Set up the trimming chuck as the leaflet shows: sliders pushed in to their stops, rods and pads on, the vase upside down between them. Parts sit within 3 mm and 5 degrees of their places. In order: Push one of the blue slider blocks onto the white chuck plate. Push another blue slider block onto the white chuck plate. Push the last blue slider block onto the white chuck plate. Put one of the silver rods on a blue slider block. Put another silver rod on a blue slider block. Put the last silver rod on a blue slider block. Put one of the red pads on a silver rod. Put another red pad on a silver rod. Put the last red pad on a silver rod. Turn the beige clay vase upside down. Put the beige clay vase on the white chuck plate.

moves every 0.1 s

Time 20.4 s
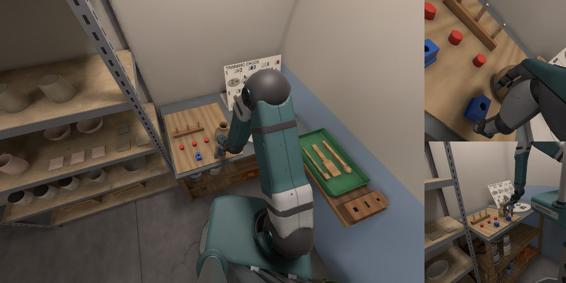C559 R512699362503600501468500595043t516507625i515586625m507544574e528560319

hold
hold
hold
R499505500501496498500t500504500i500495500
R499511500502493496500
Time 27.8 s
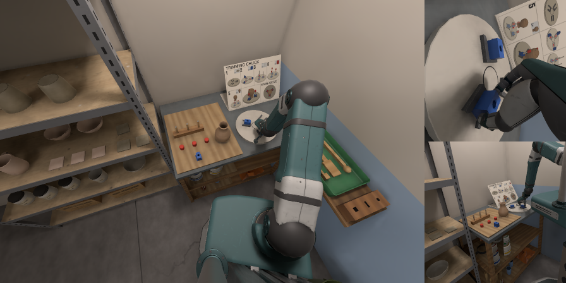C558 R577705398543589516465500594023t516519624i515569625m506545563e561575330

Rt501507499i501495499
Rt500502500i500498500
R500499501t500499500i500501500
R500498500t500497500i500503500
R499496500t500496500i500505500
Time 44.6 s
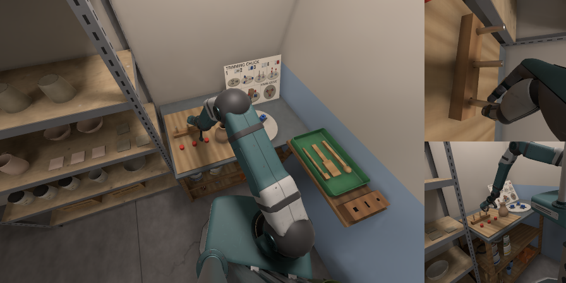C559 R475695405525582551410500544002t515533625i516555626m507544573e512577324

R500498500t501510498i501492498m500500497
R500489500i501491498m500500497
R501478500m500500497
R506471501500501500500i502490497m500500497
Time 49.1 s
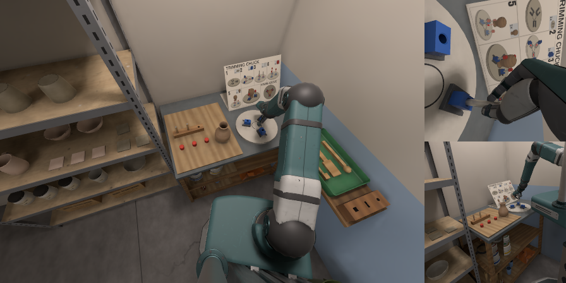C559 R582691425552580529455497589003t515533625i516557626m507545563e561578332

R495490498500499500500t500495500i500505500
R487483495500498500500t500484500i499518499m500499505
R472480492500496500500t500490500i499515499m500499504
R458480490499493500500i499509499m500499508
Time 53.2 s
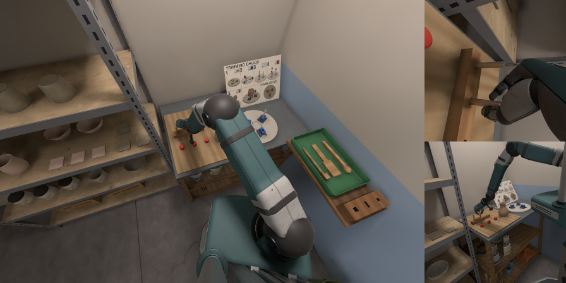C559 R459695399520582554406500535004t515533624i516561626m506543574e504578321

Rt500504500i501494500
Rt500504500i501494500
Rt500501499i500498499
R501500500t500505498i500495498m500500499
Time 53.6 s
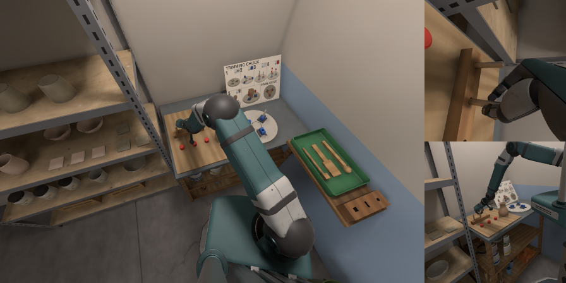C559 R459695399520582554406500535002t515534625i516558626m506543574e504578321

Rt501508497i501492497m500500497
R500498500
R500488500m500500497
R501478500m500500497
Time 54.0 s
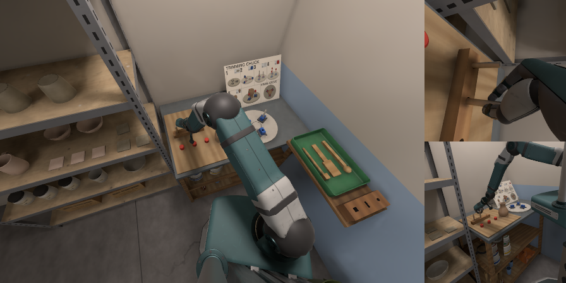C559 R459692399520582554406500535000t516535624i516557625m506543570e505577320

R506470501500501500500m500500497
R514469503500502500500m500500497
R529471507500505500500
R542477509500507500500m500500497
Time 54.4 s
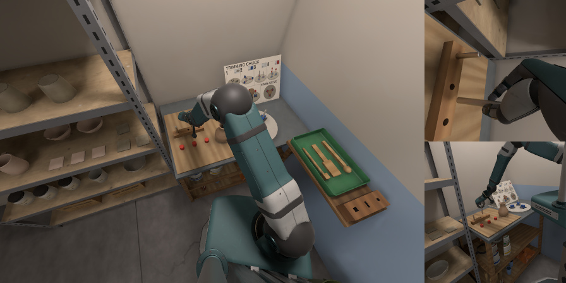C559 R467680401522582553408500539000t516535624i516557625m507544567e510568317

R551482510500509500500
R554485510500509500500m500500497
R555488508500509499500
R556490507500509499500
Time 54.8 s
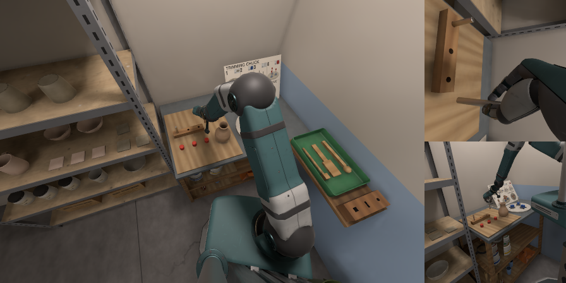C559 R489675404529582550413500550000t516535624i516557625m507544564e520560317

R557492506499510500500m500501498
R558493505499510500500
R558494503500510500500
R558496501500510500500
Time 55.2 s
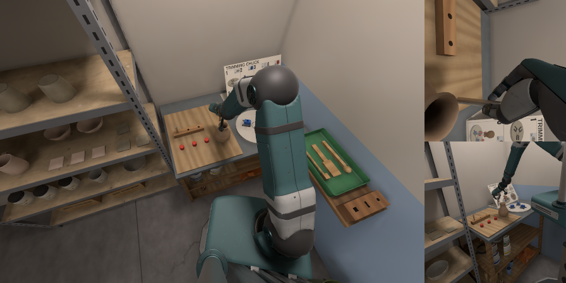C559 R512672406535582545422500562001t516535624i516557625m507545563e530556316

R558497500500510500500
R558499499500510499500
R558500498500511500500
R558501497500511500500
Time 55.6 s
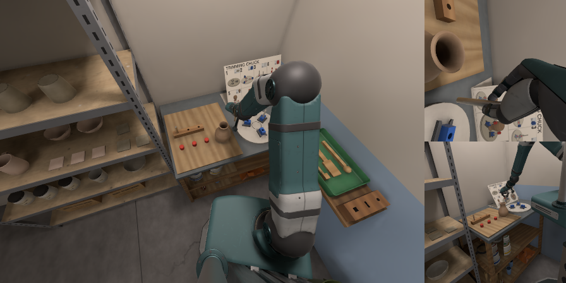C559 R535672405542582539432500573001t516535624i516557625m507545562e539554316

R558503495500511500500
R558505494500511499500
R557507492500511499500
R556509491499510499500
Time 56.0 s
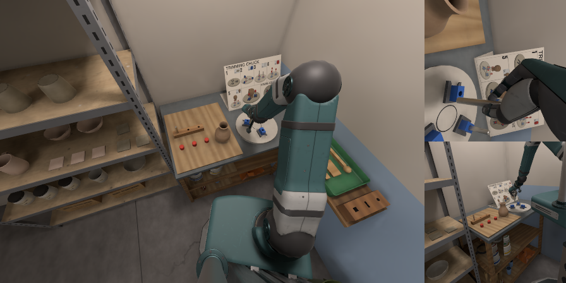C559 R558674402547582532444500583001t516535624i516557625m507545562e548554316

R554512490500510500500
R550514490500510500500
R539516491500508500500
R527515493500505499500
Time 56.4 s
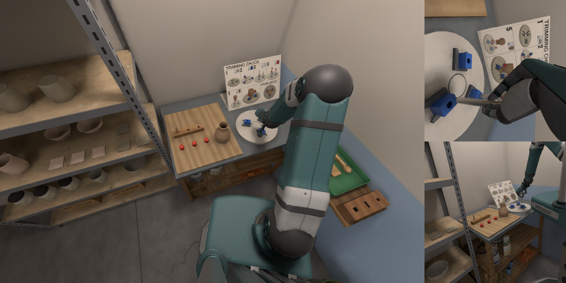C559 R575680398551582526455500589001t516535624i516557625m507545562e557557318

R514510496
R505503498500501500500
hold
hold
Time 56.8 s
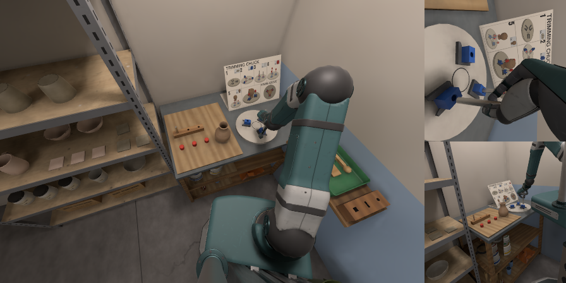C558 R578682397551582525456500590001t516535624i516557625m507545562e559558319

R500503500501500500500
R499507501502501500500
R499509500
R500509500501500500500
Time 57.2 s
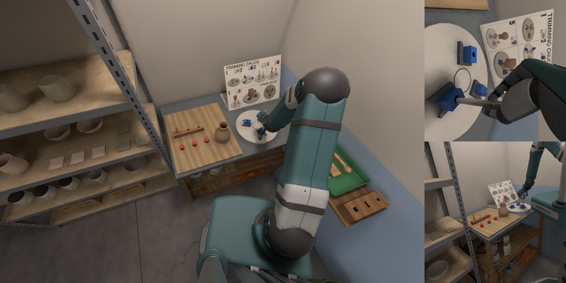C559 R577684397551582526456498590001t516535624i516557625m507545562e559560321

R500511500
R500513500
R500515500
R500514500
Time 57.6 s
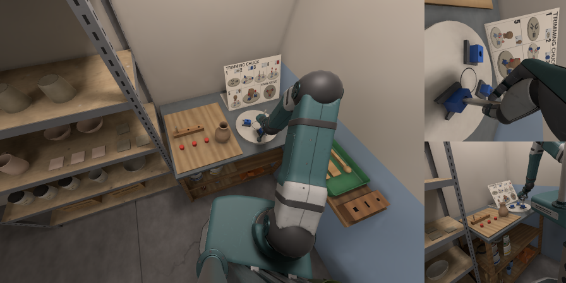C559 R577690397551582526456498590001t516535624i516557625m507545562e559564323

R500509500
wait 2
Rt500505499i501494498
R500500500t500502500i500498500
R500499500t500499500i500501500
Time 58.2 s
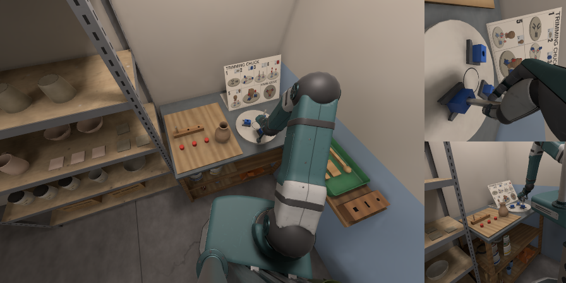C559 R577691398551582527456498590002t515534624i516557626m507545562e560566325

R499497500t500497500i499503500
R496489499t500495500i499505500
R490479497500498500500t500486500i499515499m500499505
R477472496500495499500t500490500i499512500m500499504
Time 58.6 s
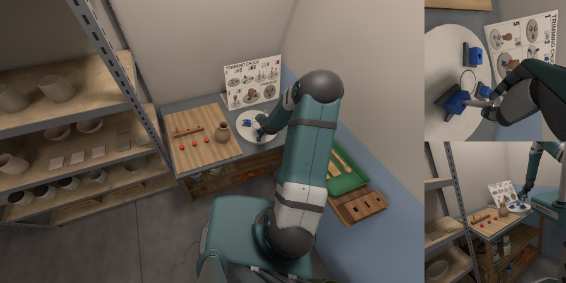C559 R575687397551582527455498589011t515528624i515564626m507544564e558562322

R463470496500492499500i500508500m500499507
R452474497501490499500m500500506
R446480497501488499500t500499500m500500506
R443486497501487498500
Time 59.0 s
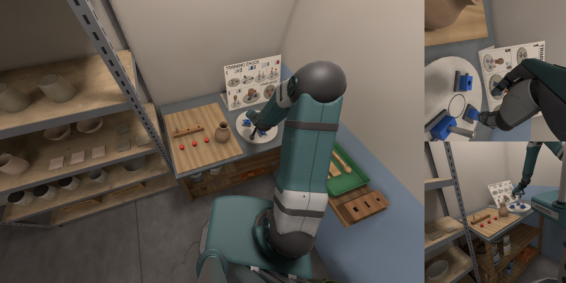C558 R558676396548581535443498582021t515522624i515572626m507543572e549553316

R442489498501486498500
R441492498502486498500m499500501
R440494498502486498500
R440496498502486498500m500500501
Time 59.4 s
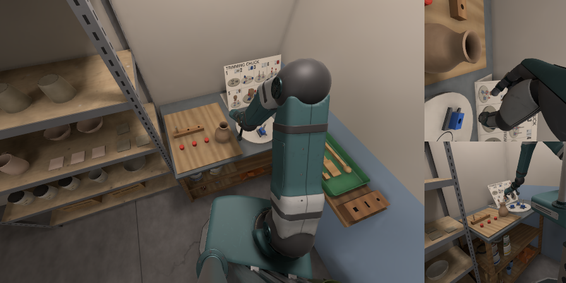C559 R534672395543578546428499569021t515521624i515572626m506543574e539551313

R440497498502486498500
R440500497502486499500
R440501497502487499500
R439503497503487499500
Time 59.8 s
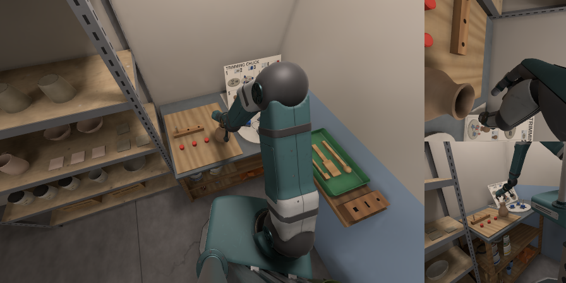C559 R510672395535576556416499554021t515521624i515572626m506543574e529552312

R440504498503487498500
R440506498503487498500
R440506498503487499500
R440508497503488499500
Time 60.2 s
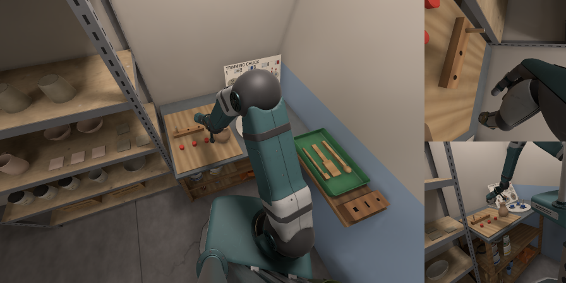C559 R486674394526572564407500538021t515521624i515572626m506543574e519557313

R441509497502489499500
R441511497502489499500
R442513497503489499500
R444515497502490500500
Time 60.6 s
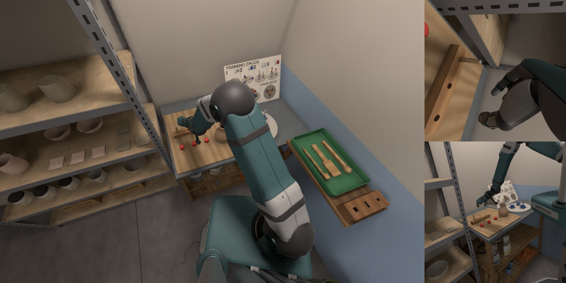C559 R462678394516569570403500522021t515521624i515572626m506543574e508564314

R447516497502492500500
R458516498501493500500
R470515498501495500500
R484509498
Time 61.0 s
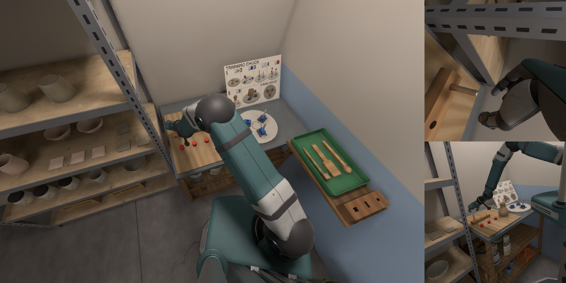C559 R444685394510568573401501513021t515521624i515572626m506543574e500574315

hold
hold
hold
R500511500t500504500i500496500
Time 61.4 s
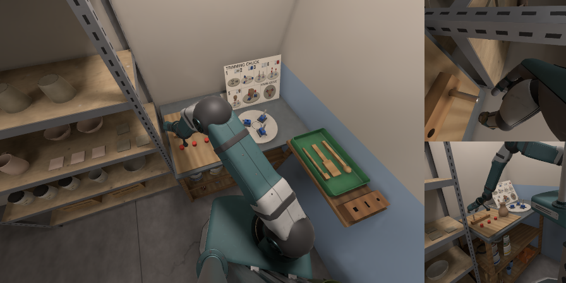C559 R443685393509568573401500512021t515521624i515572626m506543574e499575315

R500521500i500495499m500500499
R500526500i500497500m500501500
R500522500t500503499i500496499
R500513499t500499500i500501500m500500501
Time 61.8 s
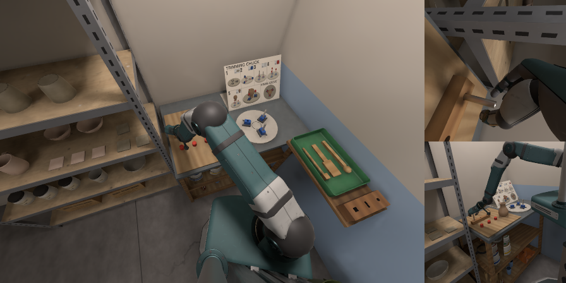C559 R443695393509568573401501512015t515526624i515568625m507544574e497582317

R500504500t500500501i500501500
Ri500501500
hold
Rt500507499i500496500
Rt500507499
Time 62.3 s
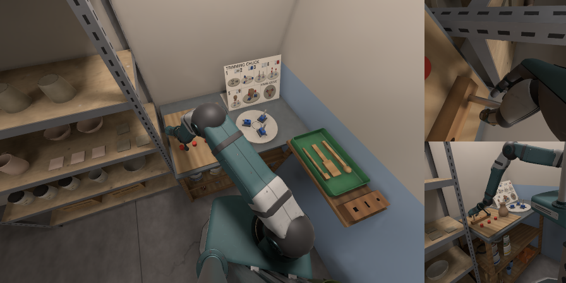C559 R443696393509568573401500512014t515527625i515568625m507543574e497583317

Rt500506499i500496500
Rt500504500i500496500
Ri500496500
Rt500503500i500496500
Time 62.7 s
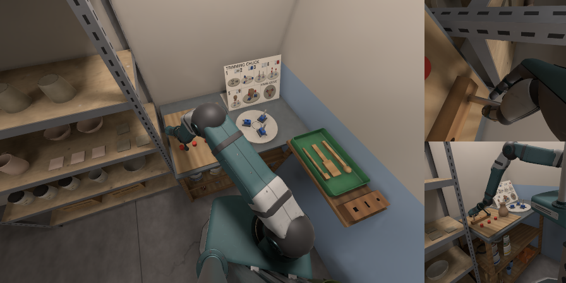C559 R443696393509568573401500512005t515533624i516562625m507543574e497583317

Rt500504500i500496500
Rt500504500i500496500
Rt500502500
Rt501503499i501496499m500500499
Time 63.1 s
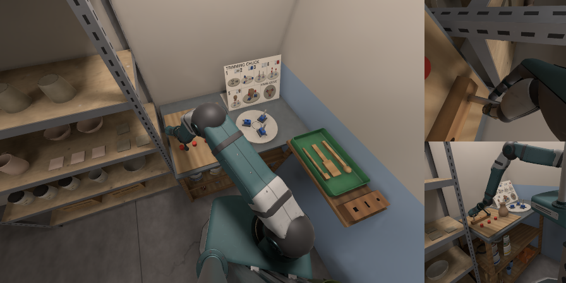C559 R443696393509568573401500512001t515535625i516560626m507543574e497583317

Rt501507497i501493497m500500497
hold
R500498500t500508498i501492498m500500497
R500488500i501493498m500500497
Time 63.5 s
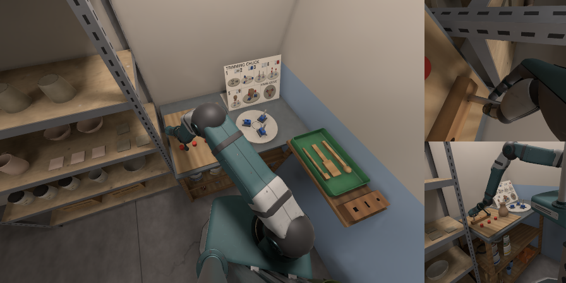C559 R443695393509568573401500512000t515536624i516559625m507544571e497582317

R501477500m500500497
R508470501500501500500t501508498m500500497
R517470503500503500500
R533477507500505500500m500500497
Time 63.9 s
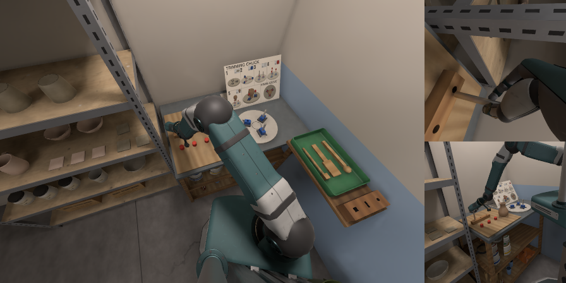C558 R446685394510568573401500514000t515536624i516558625m507544568e500574315

R547484510500507500500
R555490511500509500500m500500497
R557492512500510500500
R558494512500510500500m500501497
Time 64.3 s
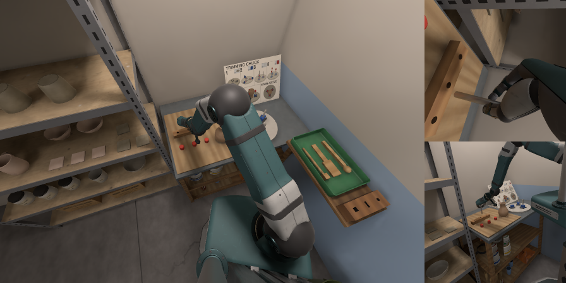C559 R466680398518568571403500525000t515536624i516558625m507544565e509566316

R558495512500510499500
R558496512500510499500
R558496513500510500500
R558497512500511500500
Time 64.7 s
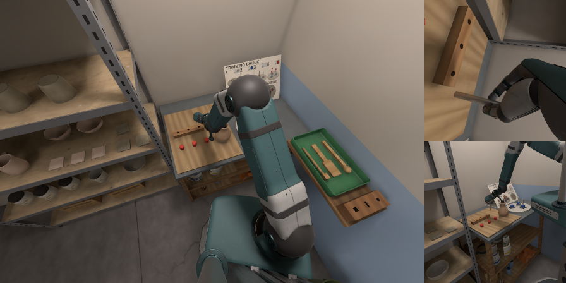C559 R490678402528568568408500539001t515536624i516558625m507545563e520562318

R559497513500511500500
R559498512500511499500
R558499512500511499500
R558500512500511500500
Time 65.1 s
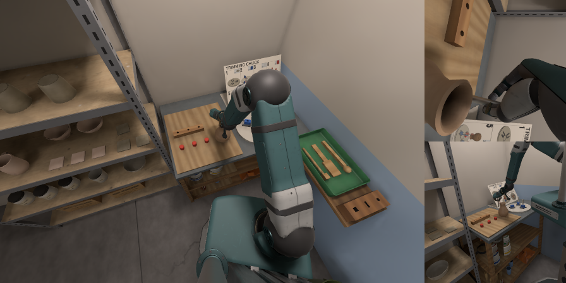C559 R513677407538568563415500552001t515536624i516558625m507545563e530561320

R558500512500511500500
R559501512500511499500
R559502512500511499500
R557504512500510500500
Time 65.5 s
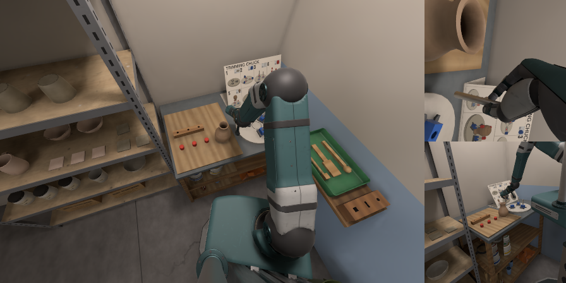C559 R537678412548568556424500565001t515536624i516558625m507545563e540562323

R553506510500510500500
R542509508500507500500
R530511505500505499500
R516507503
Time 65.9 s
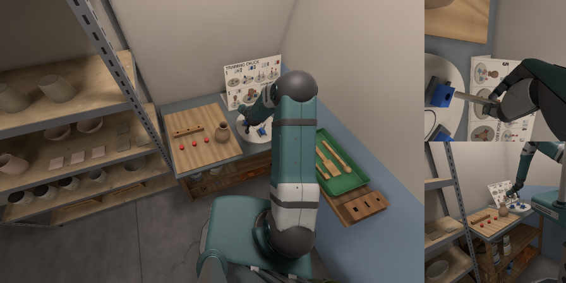C559 R554681415553568550431501573001t515536624i516558625m507545563e547566326

R506503500500501500500
hold
hold
R500503501500501501500
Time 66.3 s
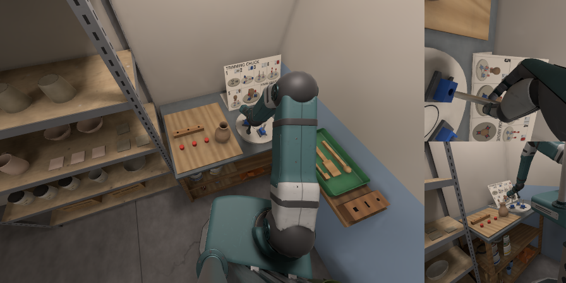C559 R556682415554568550432501573001t515536624i516558625m507545563e548566326

R500506501
R500508500500501501500
R500509500
R500511500
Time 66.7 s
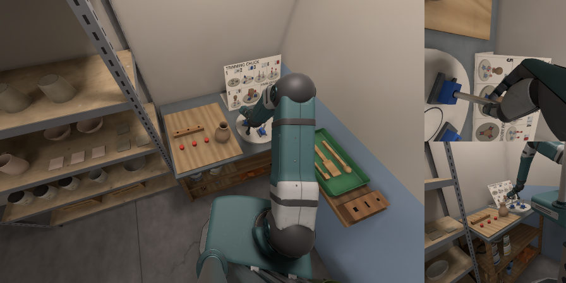C559 R556685415553569549433500574001t515536624i516558625m507545563e548569328

R500513500
R500514499
R500514499
R500509500
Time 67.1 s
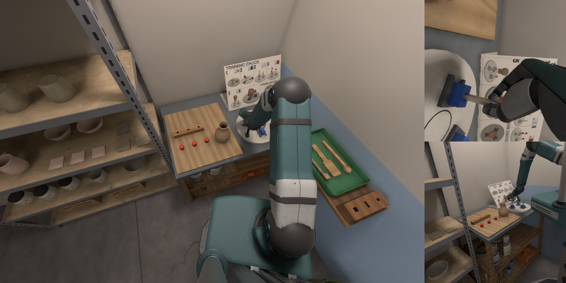C559 R556691415553569549433500574001t515536624i516558625m507545563e548573330

hold
hold
R500500500t502506498i501495499
R500499500t500502500i500498500
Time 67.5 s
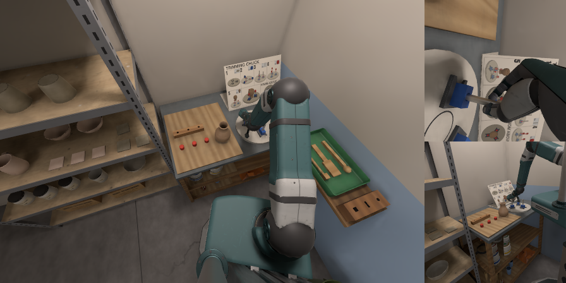C559 R556691415553569549433500574001t515536624i516559625m507545563e548574331

R500498500t500499500i500501500
R499496500t500497500i500503500
R497489497t500495500i500505500
R494480491500499500500t500482499i499517499m500499505
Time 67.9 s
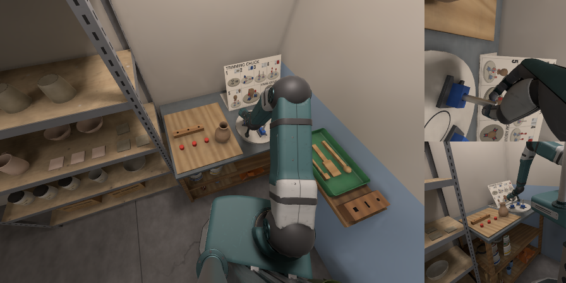C559 R555688414553569549432499574008t515532625i516563626m507545563e548572329

R488471480500498500500t500480500i499518500m500499504
R483466470500497500500m499499509
R477467462500496500500i500506500
R473472458499495500500m500500506
